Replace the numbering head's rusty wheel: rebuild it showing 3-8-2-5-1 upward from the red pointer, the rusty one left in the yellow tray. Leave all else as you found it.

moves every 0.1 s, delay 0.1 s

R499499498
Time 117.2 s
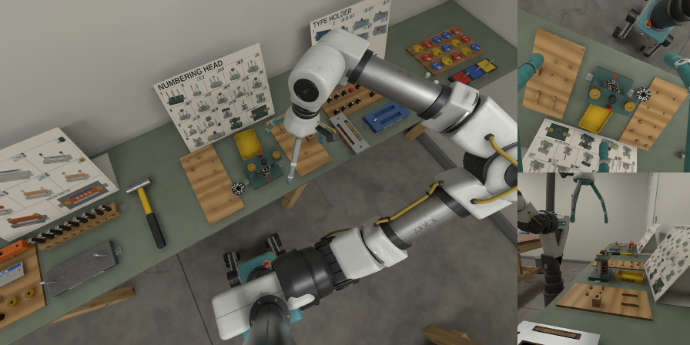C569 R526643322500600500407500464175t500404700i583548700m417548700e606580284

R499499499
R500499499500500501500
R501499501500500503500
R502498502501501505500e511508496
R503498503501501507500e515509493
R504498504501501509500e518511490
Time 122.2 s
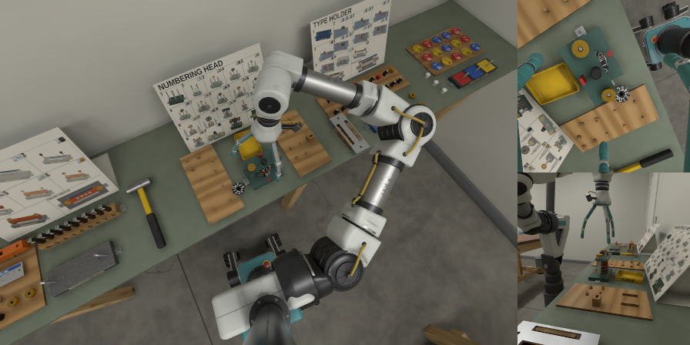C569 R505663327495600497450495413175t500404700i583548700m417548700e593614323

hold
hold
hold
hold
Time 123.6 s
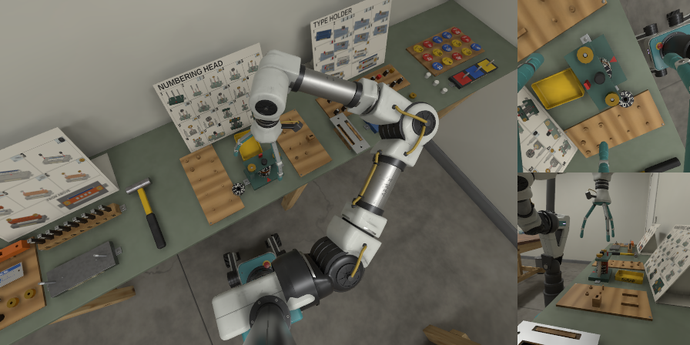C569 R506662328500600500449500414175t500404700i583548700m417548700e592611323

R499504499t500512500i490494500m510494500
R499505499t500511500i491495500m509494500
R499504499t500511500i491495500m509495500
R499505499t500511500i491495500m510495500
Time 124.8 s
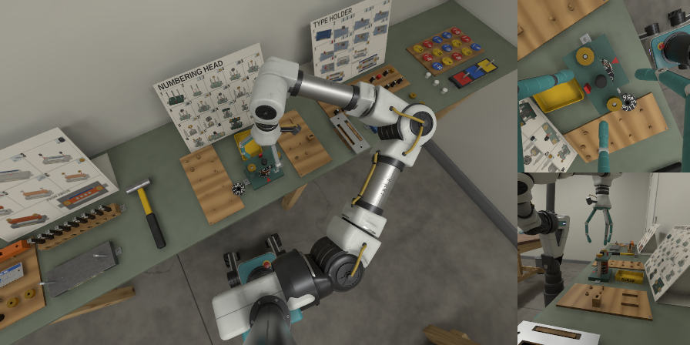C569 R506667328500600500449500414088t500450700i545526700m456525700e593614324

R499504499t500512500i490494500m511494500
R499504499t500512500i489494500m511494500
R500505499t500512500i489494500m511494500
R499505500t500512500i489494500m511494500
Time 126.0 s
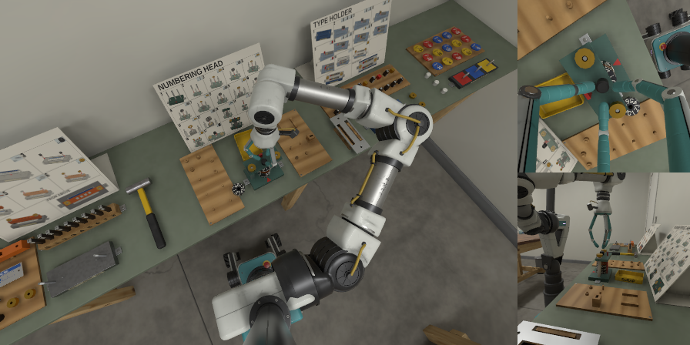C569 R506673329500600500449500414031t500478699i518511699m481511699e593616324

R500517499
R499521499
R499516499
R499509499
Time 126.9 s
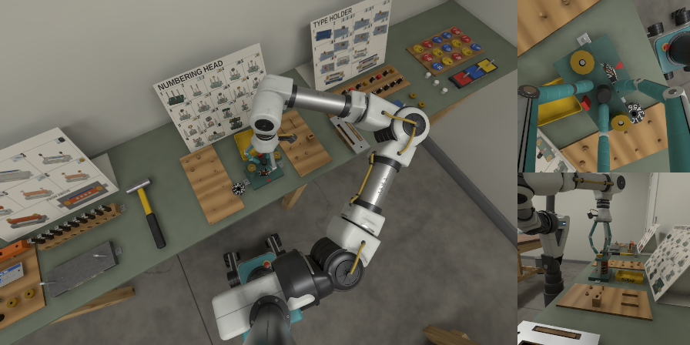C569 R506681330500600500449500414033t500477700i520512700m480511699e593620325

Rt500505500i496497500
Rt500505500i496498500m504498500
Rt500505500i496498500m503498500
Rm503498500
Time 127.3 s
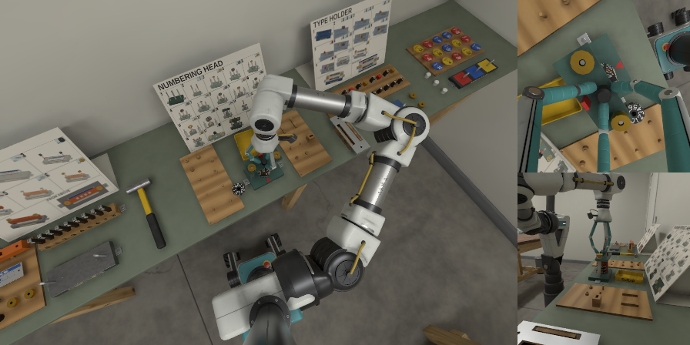C569 R506681330500600500449500414022t500483699i515509700m485509699e593620325

Rt500511496i486492494m513493495
Rt500522491i473484487m526485488
Rt500525489i468482484m531482485
Ri470483485m529482485
Rt500523491i469484485m529481485
Rt500526489i465482482m534479482
R499497498t500527488i464482481m535478481
R498495498m534478481
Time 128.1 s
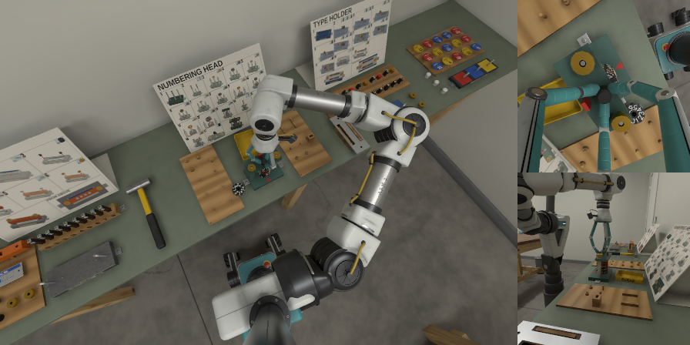C569 R506681329500600500449500414014t500487698i512506698m488508698e593620325

R498493498t500526489
R498490498
R498489498
R499492498
R499496499t500527488i463483481m535477480
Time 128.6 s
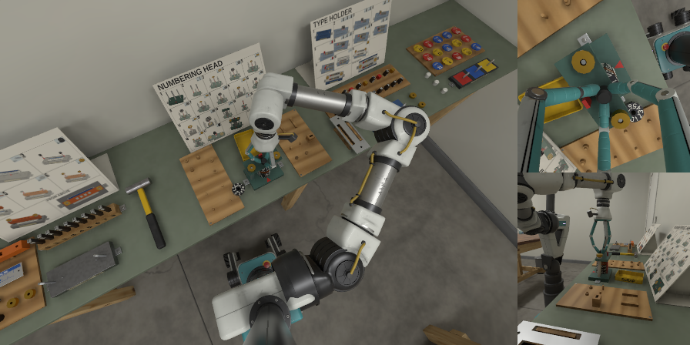C569 R506679329500600500449500414014t500487698i512506698m487508698e593619325

hold
Rt500523490i467483483m533479482
Rt500518494i475484488m530483486
Rt500518493i478481488m536486484
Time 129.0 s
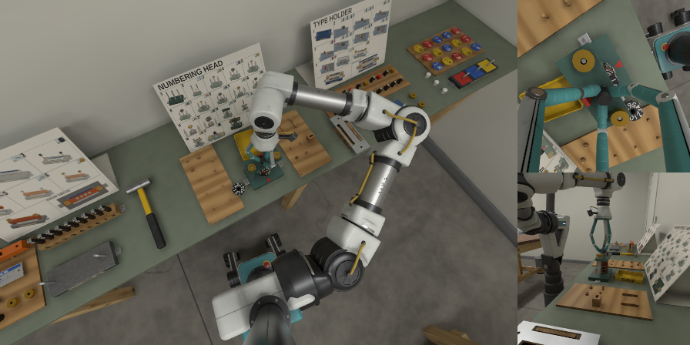C569 R506678329500600500449500414014t500489697i507510698m483505699e593619325

Rt500515495i486483492m531492488
R499497499t500511496i490486494m526495491
R499493499t500508498i492488496m522496493
R499486498t499507498i489492495m516493494e502494497
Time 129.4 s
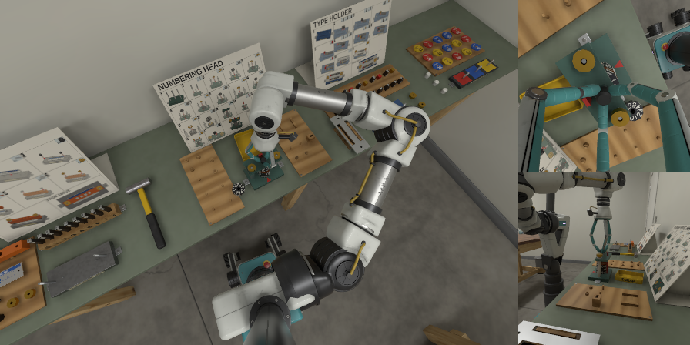C569 R506678330500600500449500414015t500488698i511507698m486508699e593619325

R507482499t499506499i485496495m512490495e509494493
R520481500t500506499i486498496m509490496
R537485501t500505498i488498496m508492496
R550491503t500504498i492498497m507495497
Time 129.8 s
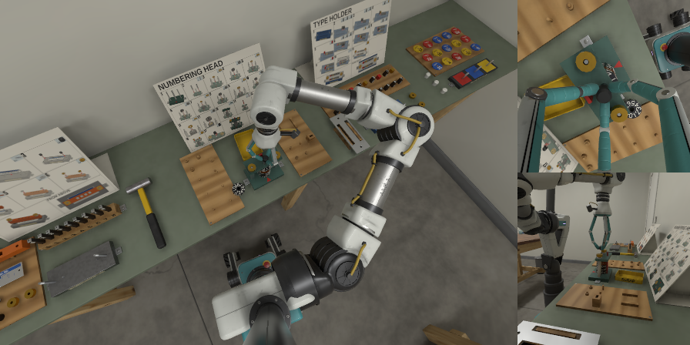C569 R510673330500600500449500414016t500486699i513507699m487507699e598617322

R559496503t500502500i495499499m507498498
R562498504t500504499i493498498m510496496
R562502503t500509498i488495496m514494495
R560507503t500507498i489495497m512494496
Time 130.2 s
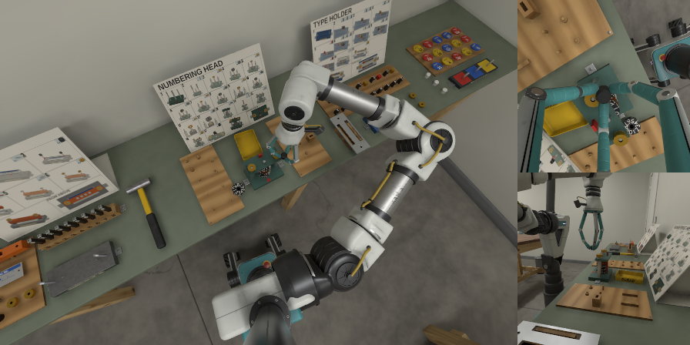C569 R529671332500600500449500414017t500486699i512507699m487508698e614625312

R554518503t500505499i491496497m510495497
R544530502t500503499i493497498m508496497
R531541501t500502499i495499498m506497498
R518548500t500501500i497500499m505498499e520521477
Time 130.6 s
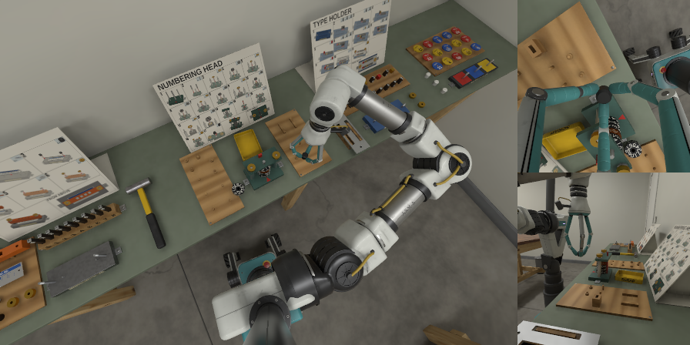C569 R546678333500600500449500414017t500486699i512507699m486508699e625634302

R509551499
R503551499t500502499i495498498m507496497
R500547499i496499499m505497498
R499541499
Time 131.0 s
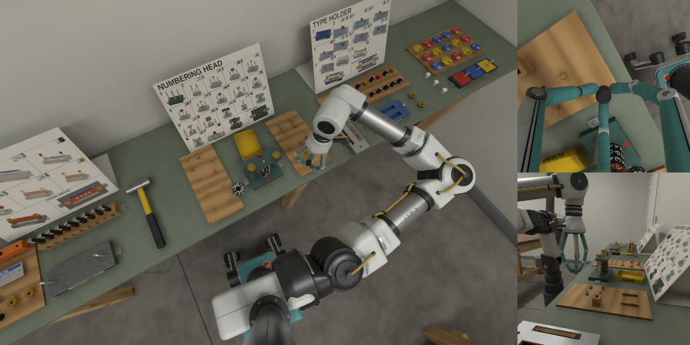C569 R549693334500600500449500414018t500485699i513508699m486508699e628638299

R499531499t500504499i494498498m508496497
R499521498t500507498i489495496m512494496
R499513498t500508498i488495496m513493496
Ri489495496
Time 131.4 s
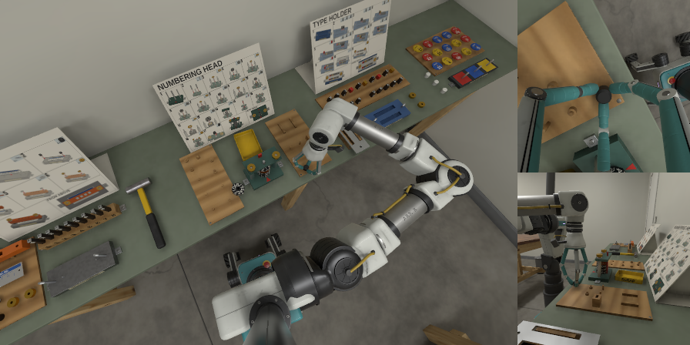C569 R549706334501600500449500414016t500486699i512507699m486508699e629642298

Rt500506498i490496497
Ri491496497m511495496
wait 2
Rt500503499i495498498m506497498
Rt500500501i499500500m500500501
Rt500499500i501500500m499500500
Rt500498500i501501500m499501500
Rt500498500i502501500m498501500
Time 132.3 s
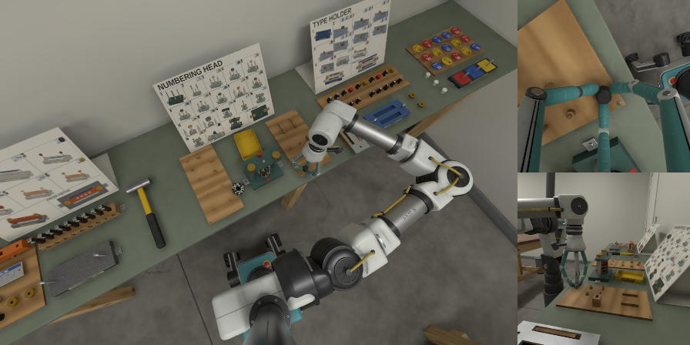C569 R549707334500600500449500414020t500484699i514508699m485508698e629642298

Rt500497500i502502500m497502500
Rt500494500i505503500m495503500
Rt500492501i506504501m494504501
Rt500493501i506503501m494503501
Rt500494501i502501501m495503502
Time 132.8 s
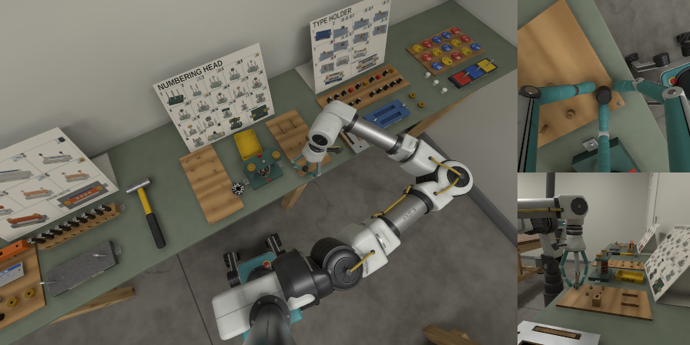C569 R549707334500600500449500414032t500478699i520512699m481511698e629642298

R500494499t500497501m498501501
R500484499t500506499i491495498m507496499
R500469499t500518495i480488492m520489493
R499455499t500525491i471483487m530483487
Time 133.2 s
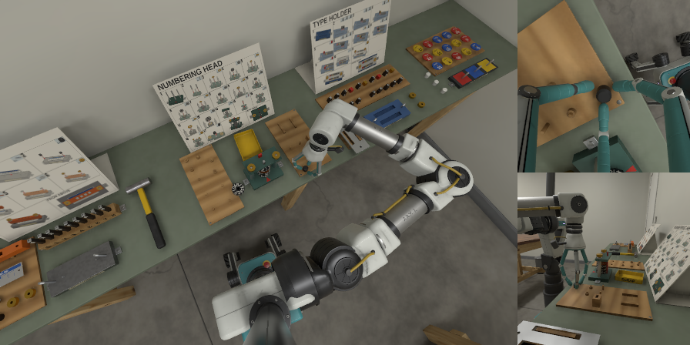C569 R550703334500600500449500414014t500485697i510506696m489507697e629641298

R495444499500503500500t500492502i509505503m492505503
R490437499500508500500e488479511
R477439500500519500500i515509505m486509505
R462448501500534500500t500493501i508505501m492505501
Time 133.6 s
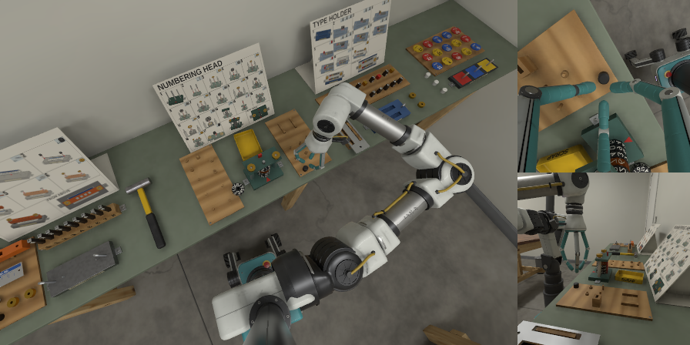C569 R548687334500600500444500417028t500479699i517510699m483510699e627637300

R447463503500547499500
R436479504500556500500e455467537
R435491504500557500500m499500500
R441499502500553500500
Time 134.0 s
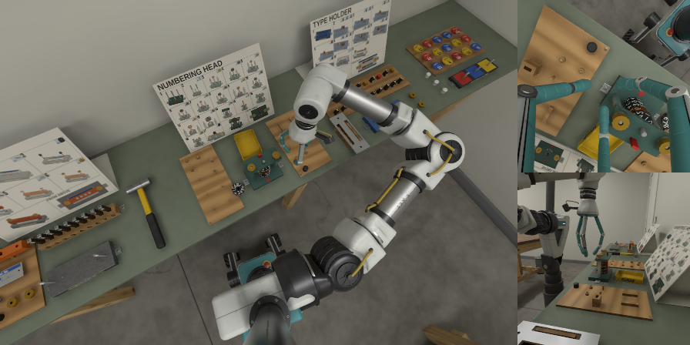C569 R531675335501600500410500456040t500474699i522513699m477513700e615626311

R456506501500540500500
R474515500500524501500
R490517499
R498512499
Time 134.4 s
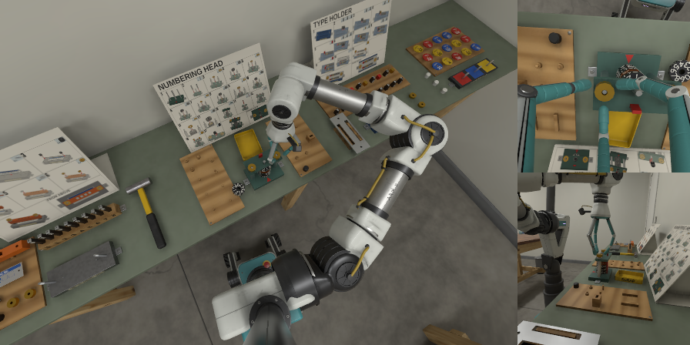C569 R518679336501600499400501498040t500474699i522513699m477513700e603620320

hold
hold
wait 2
Rt500505500i496498500m504498500
R499499499500499500500
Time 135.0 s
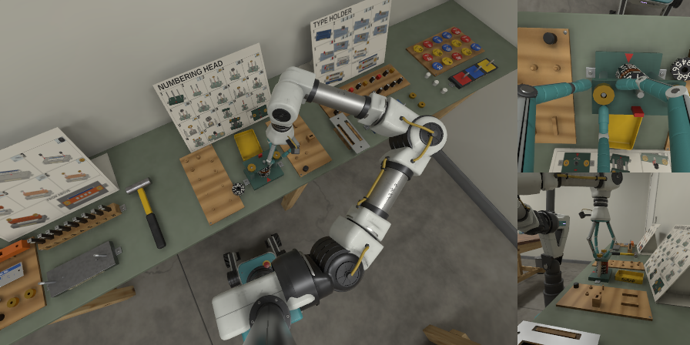C569 R517680336500600500400500499039t500474699i522513699m477513700e603621320

Rt500505500i496498500m504498500
Rt500505500i496498500m504498500
Rt500505500i496498500m504497500
Rt500499500i496498500m504497500
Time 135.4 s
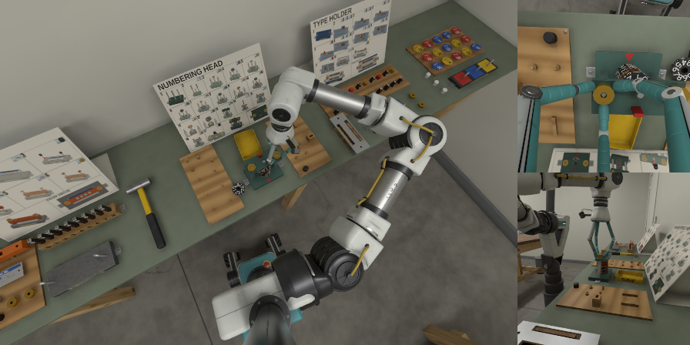C569 R517681336500600499400500498028t500480699i517510699m482510699e603621320

Rt500503499i496497499m504497499
Rt500510497i489493496m512493496
R500499498500488500500t500517494i482489492m519489492
R500499498500466500500t500518494i480488492m521488491
R500499498500445500500e503505500
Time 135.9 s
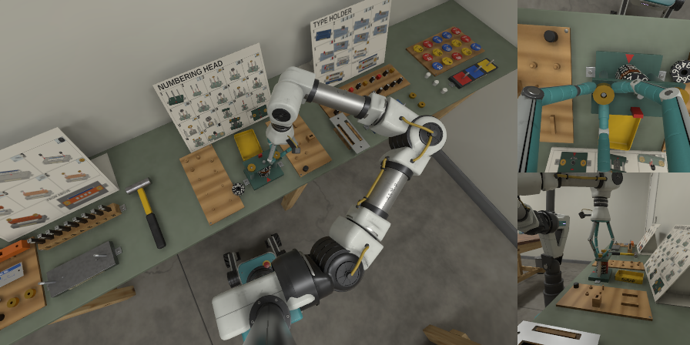C569 R517681336500600499401500485023t500483699i514510699m484509699e603622320

R499498498501434500500t500516495i483486493
R499498498501430500500
R499498498501429500500
R499498499500428500500e501509502
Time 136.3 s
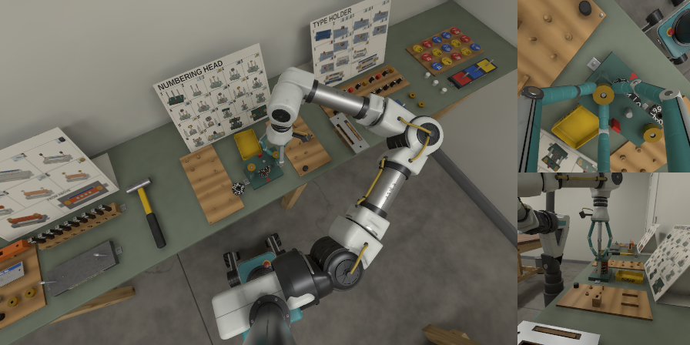C569 R517681336500600500432500427023t500482699i515510699m484509699e603623321

R499498499500428499500
R499498499500428500500
R499498498500428500500e503505500
R500498498500429500500i483485492
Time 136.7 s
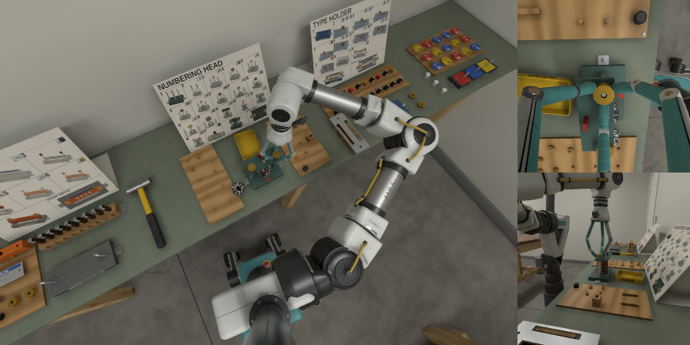C569 R517681336500600500507500400023t500482699i515510699m485509699e602626322

R500498498501429500500
R499498499501428500500
R499498499500428500500
R499498499500428500500e503507500
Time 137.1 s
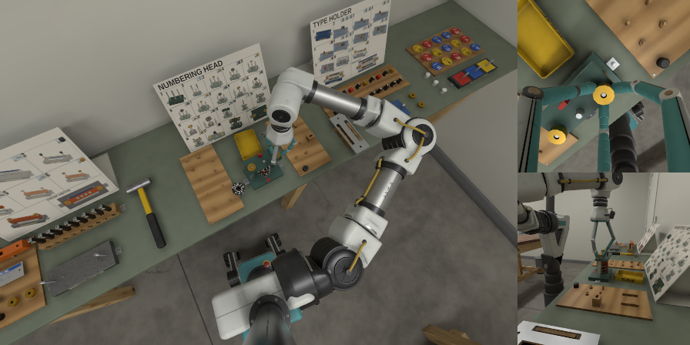C569 R517681336500600500584500445023t500482699i515510699m485509699e602628323

R499498499500428500500
R499498499500428500500
R499498499500428500500
R499498499500429500500e502506500
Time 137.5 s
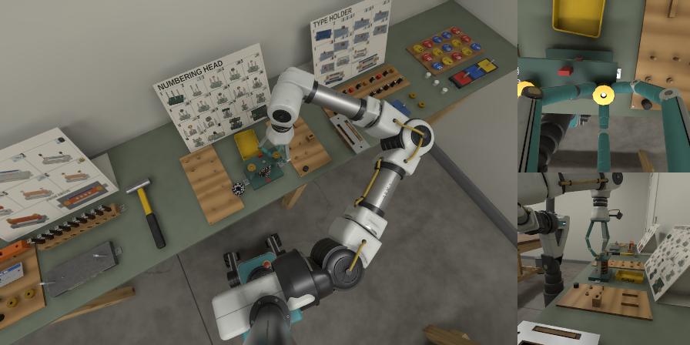C569 R517680336500600500599500514023t500482699i515510699m485509699e602629323

R499498499500429500500
R499498498500428500500
R499499498500428500500
R499498499500428500500e502506500
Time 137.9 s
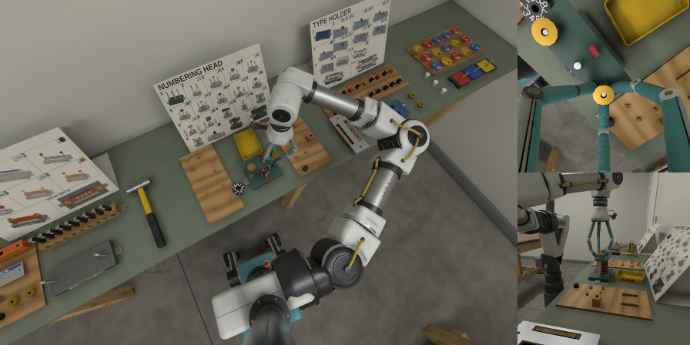C569 R517681337500600500558500582023t500482699i515509699m485509699e601632324

R499498498500428500500
R499498498500428500500
R499498498500428500500
R499498498500429500500e502506500
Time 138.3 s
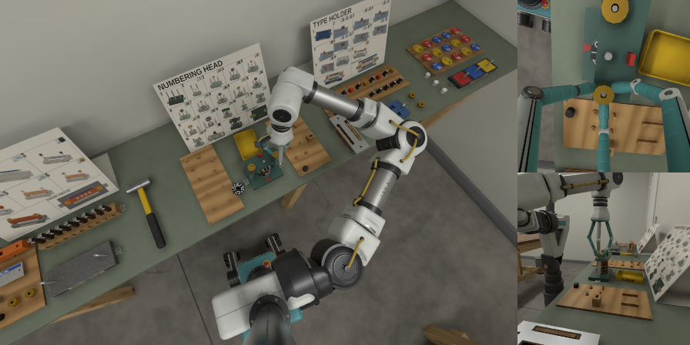C569 R517681336500600500470500595023t500482699i515510699m485509699e601634324

R499498498500429500500
R499498498500440500500t500508498i491492497m510494497
R499498498500461500500t500501500i500500501m501500500
Rt500499500i501500500m499501500
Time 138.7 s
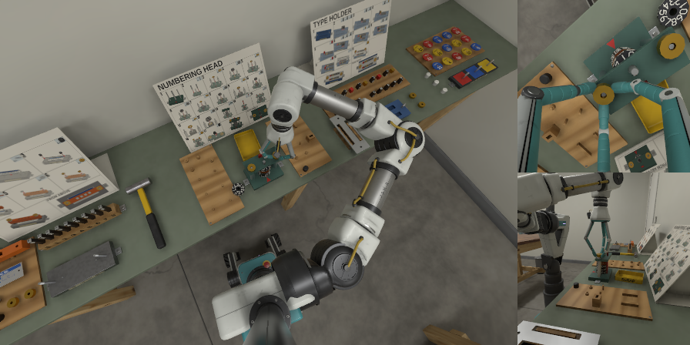C569 R517680336500600500418500557024t500482699i515510699m484509700e601635324

Rt500499500i501500500
R500499499500512499500t500498499i502500499m499501499
R500499499500535499500t500498500i503501500m498501500
R500499499500556500500t500495500i504502500m496502500e505496496
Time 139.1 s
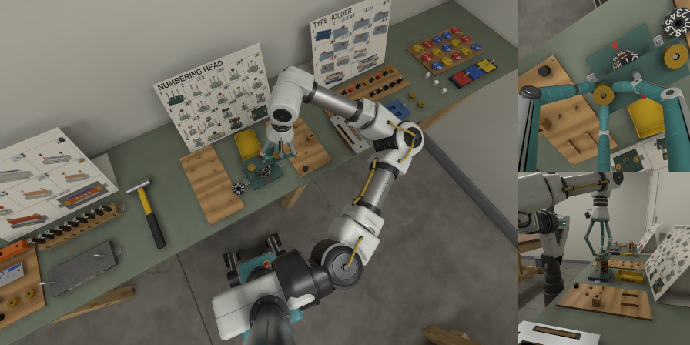C569 R517680336500600500417500555029t500479699i517511699m482511699e600635325

R499499499500567500500i504502500
R499499498500571500500
R499499498500572500500e505495496
R499499499500572500500
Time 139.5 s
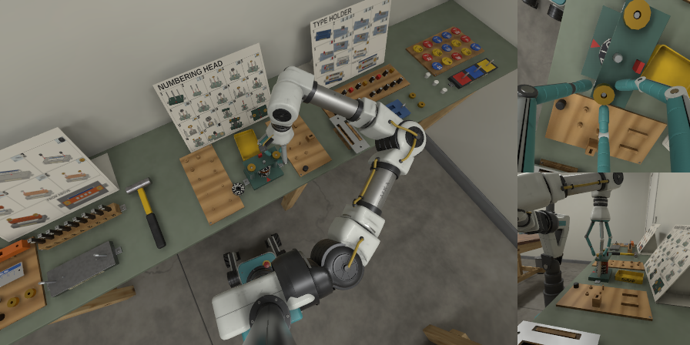C569 R517680336500600500486500599038t500475699i521513699m478513700e601633324

R500499499500572500500
R500499498500572500500
R499499498500572500500e504494496
R499499498500572500500
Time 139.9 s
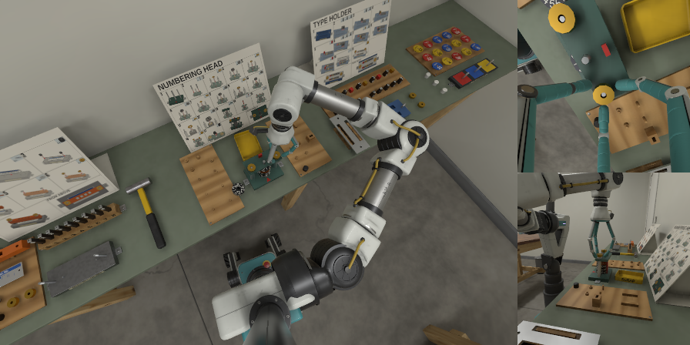C569 R517680336500600500555501584038t500475699i522513699m478513700e602632324

R499498499501572500500
R500498499501572500500
R499499499500573500500e504494497
R499499498500573500500
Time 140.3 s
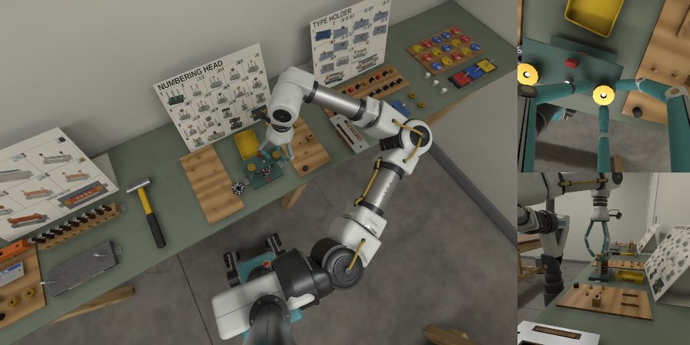C569 R517681336500600500599500516038t500475699i522513699m478513700e602630323

R499499498500573500500
R500498499500572500500
R500498499500572500500e503495496
R499499499500572500500
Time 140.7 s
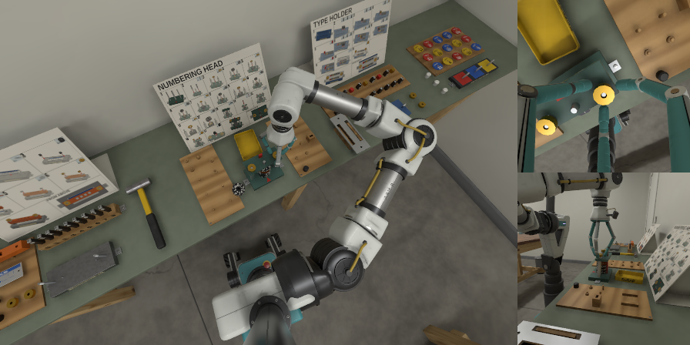C569 R517680336500600500579500438038t500475699i522513699m478513700e603628322

R499499498500572499500
R499499498500572500500
R499499499500572500500e502493496
R499499499500572500500
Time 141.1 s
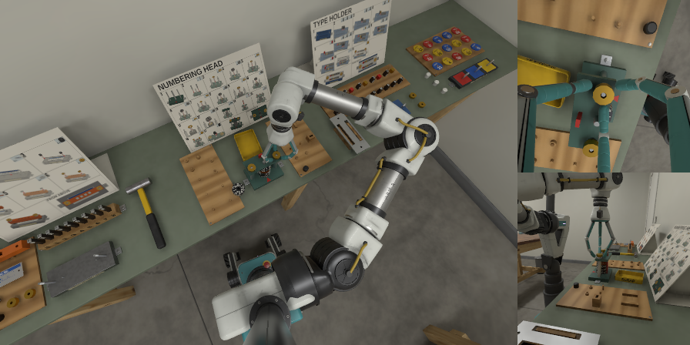C569 R517680336500600500508500400038t500475699i522513699m478513700e603626321

R499498499500573500500
R499499499500573500500
R499499499500572500500e504495496
R500499498500572500500
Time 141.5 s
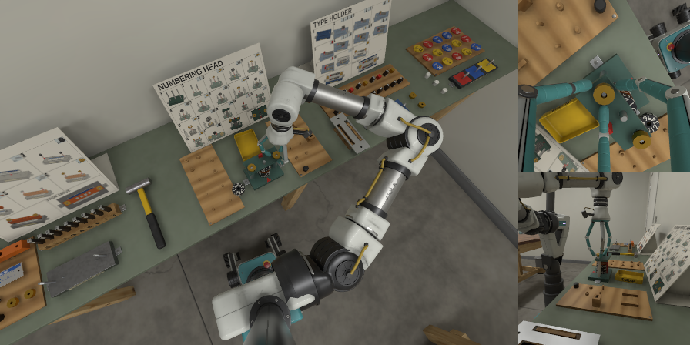C569 R517680336500600500424500434038t500475699i522513699m478513700e603623320

R500498498500572500500
R499498498500560500500t500504500i496497500m504497500
R499499499500539500500
R499499499500519500500t500504500m504497500
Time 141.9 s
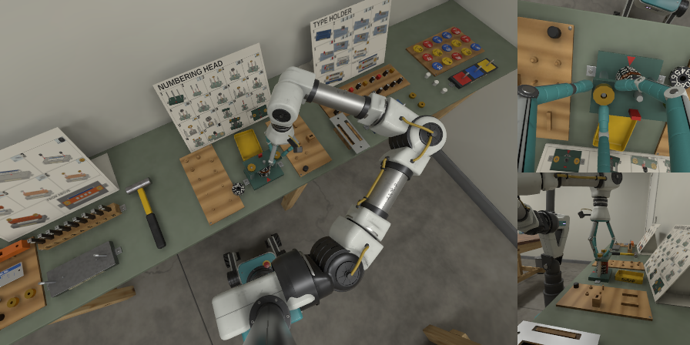C569 R517680336500600500400500499030t500478699i519511699m481510700e603621320

Rt500504500i496498500m504498500
Rt500504500i496498500m505498500
Rt500499500i496498500m501500500
Rt500505498i493496497m508495497
Rt500511496i486492494m515491494
R499499499500496500500i487492495
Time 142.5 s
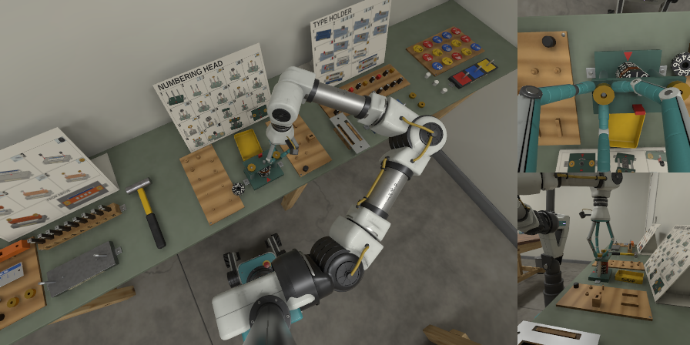C569 R517680336500600500400500504025t500481699i516509699m484509700e603621320

R499498498500477500500t500509498i488493496m513493496e503502499
R499498498500455500500t500508498i489494496m512494496
R499498498500438500500t500507498i490494496m512495496
R499498498500430500500i491493497e501508502
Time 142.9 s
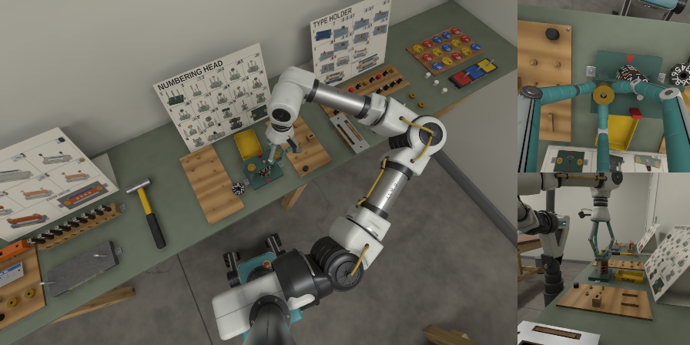C569 R517680336500600500403500475024t500481699i515510699m484508699e603622320

R499498498500428500500m512496496
R500498498500427500500i492494497m511496496
R500498498501428500500t500506499e501508501
R500498498501428500500
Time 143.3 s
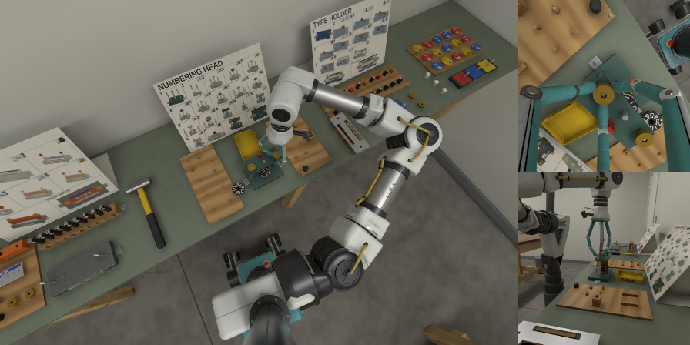C569 R517680336500600499444500417024t500481699i516509699m484508699e603624321

R499498498501428500500m511496497e502505500
R499499499500427500500
R499498499500427500500
R500498499500427500500
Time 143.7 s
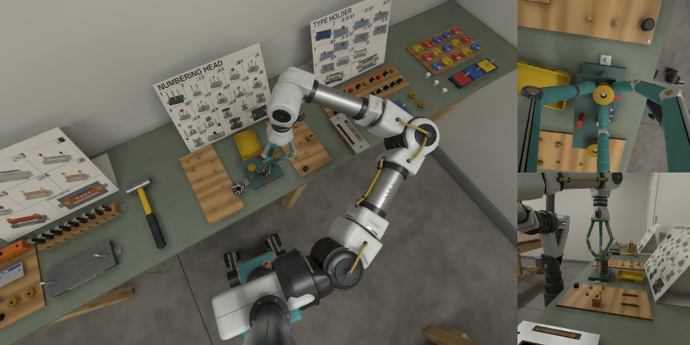C569 R517680336500600500522500403024t500481699i516509699m484508699e603626321

R500499499500428500500e503507500
R500498499500428500500
R499498498500428500500
R499498499500427500500
